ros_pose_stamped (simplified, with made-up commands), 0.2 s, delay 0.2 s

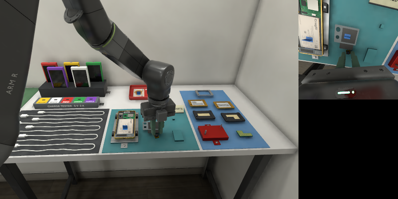R 446 -323 32, 0 0 -100, 38 -92 0, 17. Base. Camera -37 -327 472, 84 6 -53, 7 -100 1
pose: {position: {x: 0.4464, y: -0.3235, z: 0.0317}, orientation: {x: -0.981, y: -0.194, z: 0.000, w: 0.002}}
gripper: {position: 0.0173}
base: {forward: 0.0000, left: 0.0000, turn_left: 0.000}

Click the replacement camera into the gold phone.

pose: {position: {x: 0.4455, y: -0.3237, z: 0.0200}, orientation: {x: -0.981, y: -0.194, z: -0.001, w: 0.002}}
base: {forward: 0.0000, left: 0.0001, turn_left: 0.000}
